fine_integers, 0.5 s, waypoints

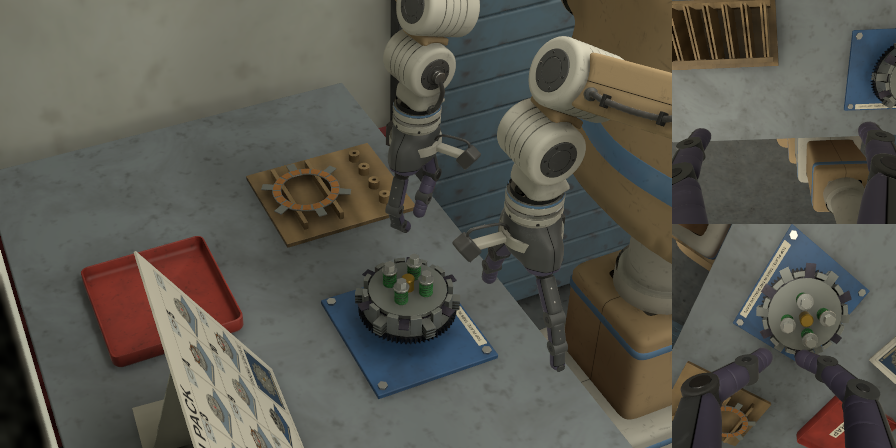R 346 -106 182, 2 0 -100, 84 54 2, 19, tips 0 -18 146, 0 18 147. L 347 172 248, 0 0 -100, 0 -100 0, 126, tips 0 75 146, 0 -74 147. Base. Camera 862 920 1128, -28 -71 -64, -92 39 -3
34630,-10629,18198,15007,27373,157,1949,0,-1837,14599,0,1772,14650,34692,17184,24798,-31402,1,27,12610,0,7456,14602,0,-7406,14654,0,0,0

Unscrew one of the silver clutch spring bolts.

34758,-9362,14575,15693,27215,-58,1963,0,-1907,14620,0,1731,14711,34717,17171,24785,-31400,3,10,12610,0,7457,14601,0,-7407,14654,0,-1,-3
